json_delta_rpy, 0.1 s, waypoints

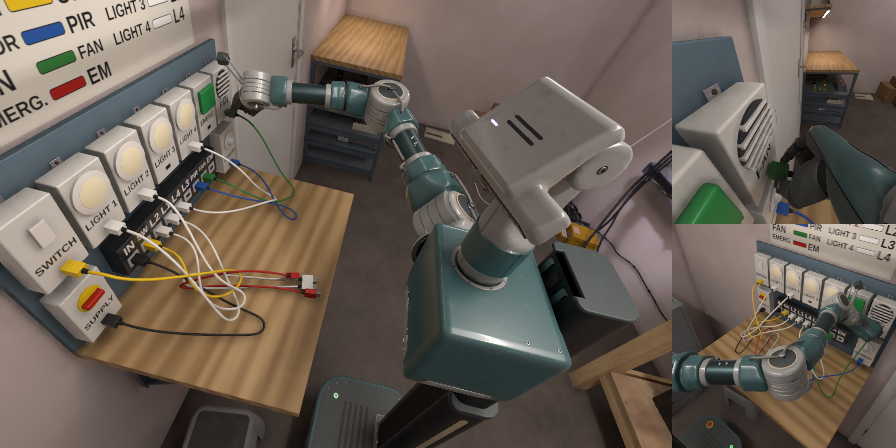R 664 -539 251, 63 -7 -78, -9 -100 1, 7, tips 12 35 123, 14 68 126, 7 45 63, -10 43 56, -22 42 51. Base. Camera 253 312 738, 3 -71 -71, -97 -19 15

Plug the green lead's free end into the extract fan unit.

{"arm": {"position": {"x": 0.9, "y": -1.1, "z": -0.5}, "rotation": {"roll": 0.0, "pitch": -0.2, "yaw": 0.2}, "grip": 0.09, "thumb": {"thumb_x": 0.3, "thumb_y": -1.8, "thumb_z": -0.1}, "index": {"index_x": 0.4, "index_y": 2.6, "index_z": 0.0}, "middle": {"middle_x": 0.0, "middle_y": 0.1, "middle_z": 0.0}, "ring": {"ring_x": -0.1, "ring_y": 0.1, "ring_z": -0.2}, "little": {"little_x": 0.7, "little_y": -0.9, "little_z": 0.0}}, "base": {"forward": 0.0, "left": 0.1, "turn_left": 0.0}}
